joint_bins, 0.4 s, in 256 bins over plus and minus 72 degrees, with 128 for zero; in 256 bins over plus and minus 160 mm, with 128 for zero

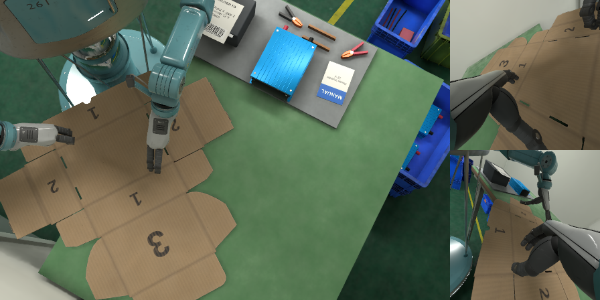R joints 8 56 -42 120 67 -42 -26, 293 -161 61, -6 15 -99, 44 89 11, 42, tips 15 18 124, 21 75 126, 4 75 126. L joints 14 17 -37 106 19 -73 14, 384 67 37, -16 -3 -99, -87 48 13, 96, tips 15 36 106, 21 -130 107, 4 -131 108. Torso joints 390. Base. Camera 754 96 1408, -19 8 -98, 40 92 0

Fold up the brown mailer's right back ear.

137 124 134 102 161 136 93 86 128 129 128 128 125 128 128 126 128 131 130 117 119 134 147 106 255 128 128 128 128 128 128 128 128 128 128 128 128 128
